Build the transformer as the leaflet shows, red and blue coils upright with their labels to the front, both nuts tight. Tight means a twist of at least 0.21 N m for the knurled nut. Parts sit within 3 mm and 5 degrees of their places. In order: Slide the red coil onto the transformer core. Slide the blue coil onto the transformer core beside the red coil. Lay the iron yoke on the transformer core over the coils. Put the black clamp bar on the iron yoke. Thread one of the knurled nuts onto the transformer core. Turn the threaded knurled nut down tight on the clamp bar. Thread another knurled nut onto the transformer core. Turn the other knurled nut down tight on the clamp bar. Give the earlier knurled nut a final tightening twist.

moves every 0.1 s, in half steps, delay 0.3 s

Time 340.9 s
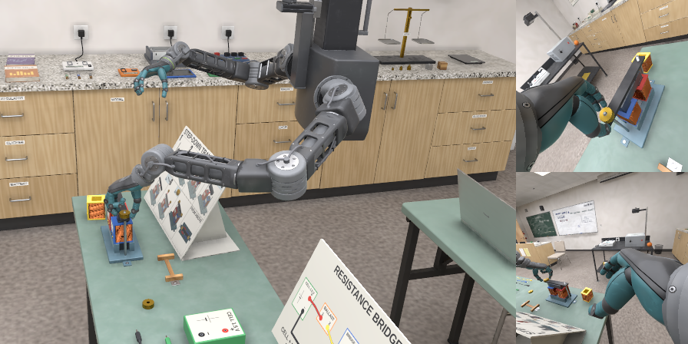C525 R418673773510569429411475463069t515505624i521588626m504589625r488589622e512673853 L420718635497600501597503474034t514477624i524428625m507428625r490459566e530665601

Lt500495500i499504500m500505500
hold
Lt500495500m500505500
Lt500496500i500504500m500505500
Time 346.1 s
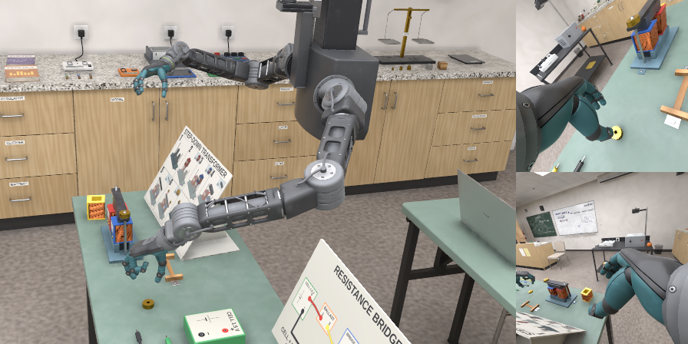C525 R418673773510569429411475463069t515505624i521588626m504589625r488589622e512673853 L444737583496600500597504475048t515485624i524421626m506422625r490460566e553665592

hold
hold
L500526500t500499500i500501500
L500552500498498500500t501491499i499505499m500504499r500500499e486516511
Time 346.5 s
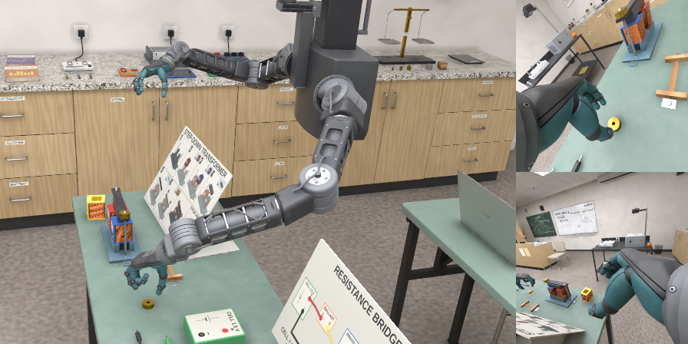C525 R418672773510569429411475463069t515505624i521588626m504589625r488589622e512673853 L445742581496600501594504466048t515485624i524421626m506422625r490460566e551669594

L502558501t500496500i500504500m500503500r500500501
L502542500t501489499i499506499m500505499r500500499
L501524498t499502500i500499500m500499500r500500501
L500508500500500498500i500499500m500500501
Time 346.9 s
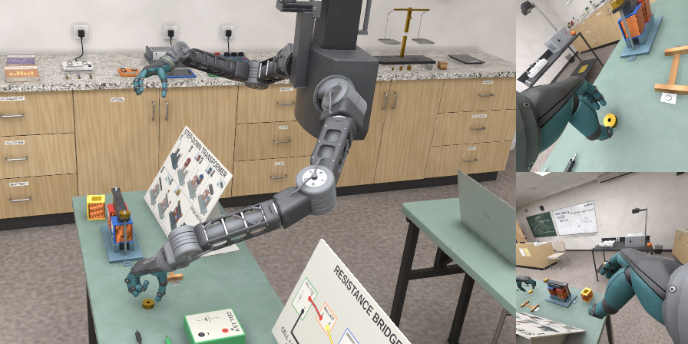C525 R418672773510569429411475463069t515505624i521588626m504589625r488589622e512673853 L446749581496600500594504467042t515481624i524424625m506424625r490460565e549671595

Lt499505501
hold
Lt500496501i500504500m500505500
Lt500495500m500506499
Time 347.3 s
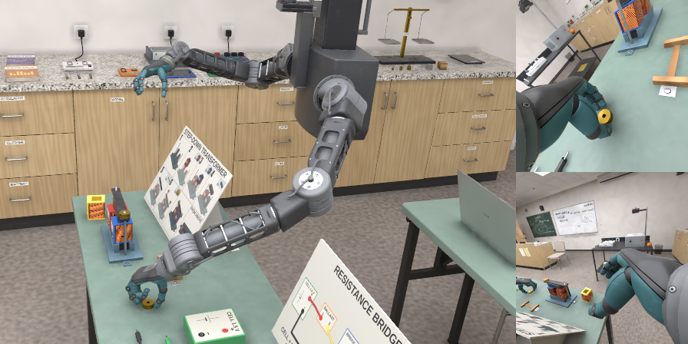C525 R418672773510569429411475463069t515505624i521588626m504589625r488589622e512673853 L446753580497600500594503467040t515480624i523425625m506425625r490460566e547673597

Lt500494500i500505500m500506500
Lt500495500i500504500m500505500
Lt500496500i500504500m500505500
Lt500496500i500504500m500505500
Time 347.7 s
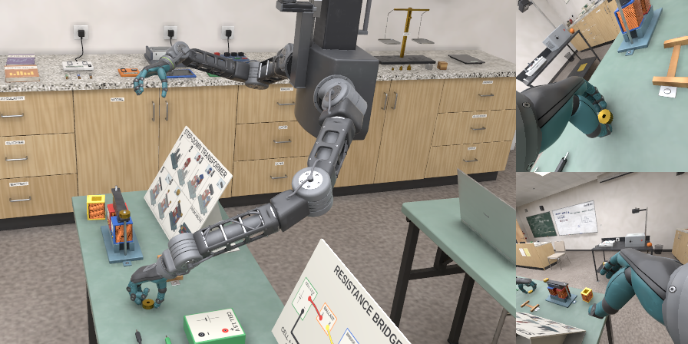C525 R418672773510569429411475463069t515505624i521588626m504589625r488589622e512673853 L446753580497600500594503467033t515478625i523428625m506430625r490460566e547673597

Lt500495500i500504500m500505500
Lt500500499i500504500m501500500
Lt500498499i500501500m500502499
Lt501491498i500503499m500505498r500500499
Lt501484496i499505498m500508497r500500497
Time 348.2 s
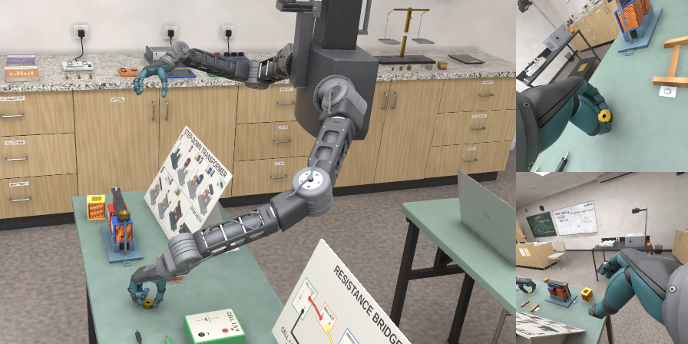C525 R418672773510569429411475463069t515505624i521588626m504589625r488589622e512673853 L446753580497600500594503467025t515474625i524433625m506435626r490460566e547673597

Lt501486497m500506498
Lm500506498r500500497
Lr500500497
hold
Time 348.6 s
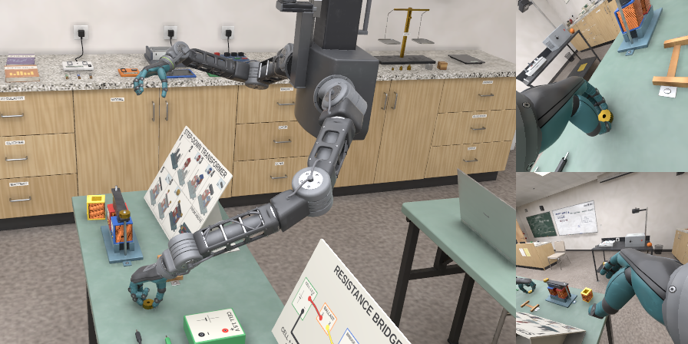C525 R418672773510569429411475463069t515505624i521588626m504589625r488589622e512673853 L446753580497600500594503467023t515473624i524434625m506436625r490460565e547673597

Lr500500497
hold
L500494500r500499497
L500468500500498500500
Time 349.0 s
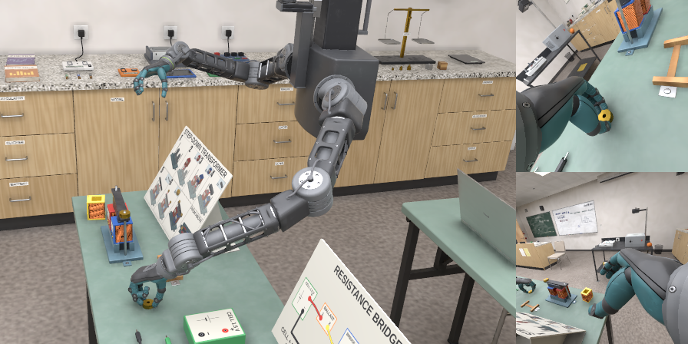C525 R418672773510569429411475463069t515505624i521588626m504589625r488589622e512673853 L446753580497600500594503467022t515472624i524434625m506436626r490460561e547673597

L500434498500494500500
L500406498500488500500m499507497r500499498
L497396505500482500500t501487497
L490400527500480500500t501485496i499506499m500508497
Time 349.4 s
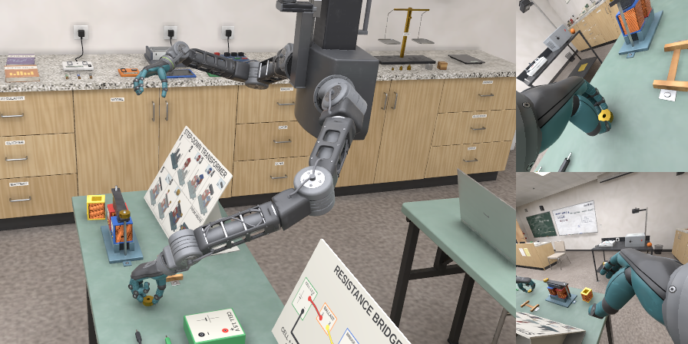C525 R418672773510569429411475463069t515505624i521588626m504589625r488589622e512673853 L446749581497600500595503468022t515472624i524434625m506435626r490459558e548672596

L479410550500480500500t501483495i499507498m500508497r500499499
L468428573500478500500i499508498m500509497
L460444585502478501500
L459460596502478500500e470496505
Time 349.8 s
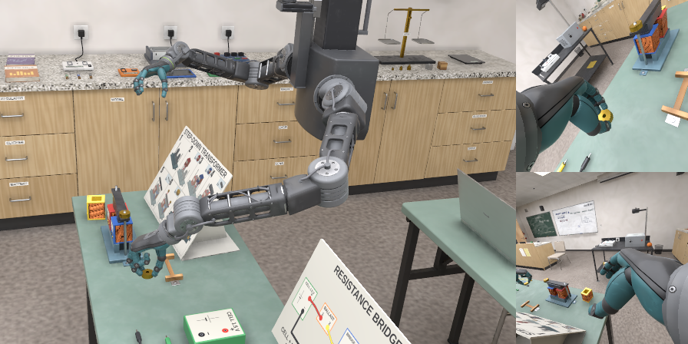C525 R418673773510569429411475463069t515505624i521588626m504589625r488589622e512673853 L444729584497600499598503480022t516472624i524434625m506436625r490458556e555662590

L457468598502480500500
L455470599500480500500
L455472599500478500500
L456472601500478502500
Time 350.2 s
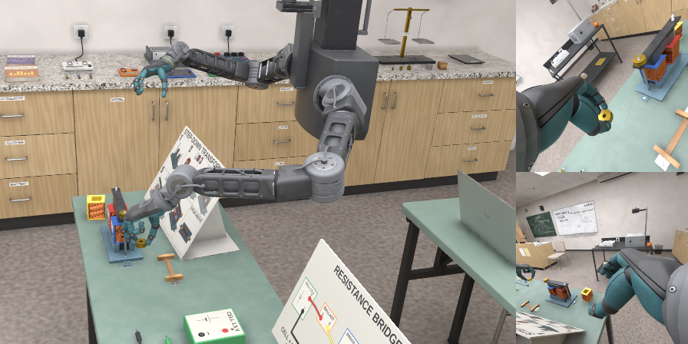C525 R418673773510569429411475463069t515505624i521588626m504589625r488589622e512673853 L437718602497600499600503495022t516472624i524434625m506436626r490457556e552659590

L456472601500478502500
L455472599500480500500
L455472599500480500500e424508546
L457472598500478500500
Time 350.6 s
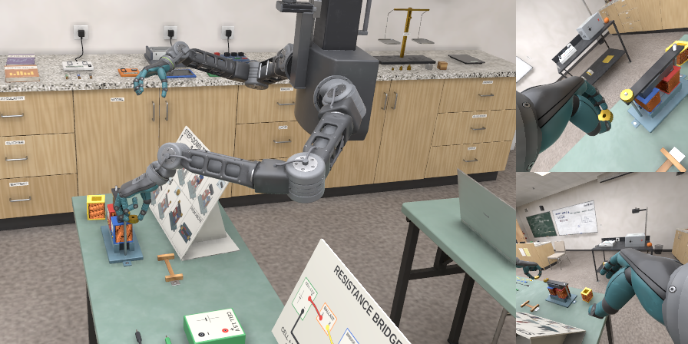C525 R418672773510569429411475463069t515505624i521588626m504589625r488589622e512673853 L428712623496600499599504510022t516472624i524434625m506436626r490457556e541663595

L458470600500478500500
L456472601500480500500
L455474599500480500500
L455478599500480500500e426492581
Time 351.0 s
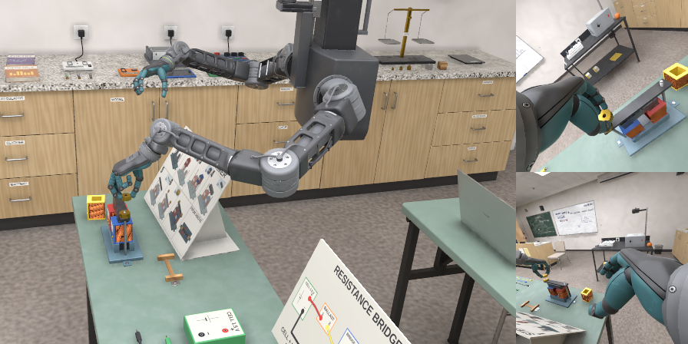C525 R418672773510569429411475463069t515505624i521588626m504589625r488589622e512672853 L419706644496600498596504526022t516472624i524434625m506436626r490457556e526665604

L459488596500480500500e433490583
L466510576500482500500e450498575
L477532552500484500500e470508558
L490544527500488502500
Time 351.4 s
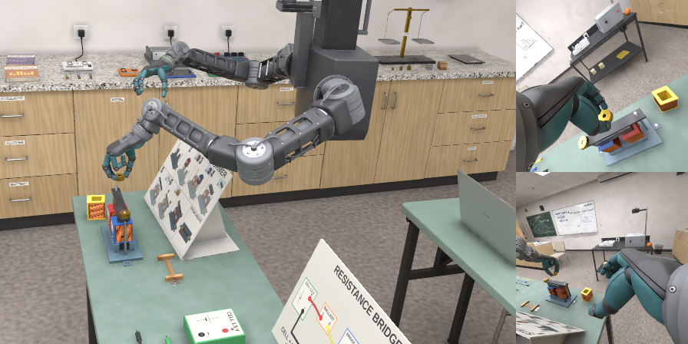C525 R418673773510569429411475463069t515505624i521588626m504589625r488589622e512673853 L410701665497600498592504540022t516472624i524434625m506436626r490457556e510665620

L496542509499492502500
L500528500
L500508500500498500500
Lt499483495
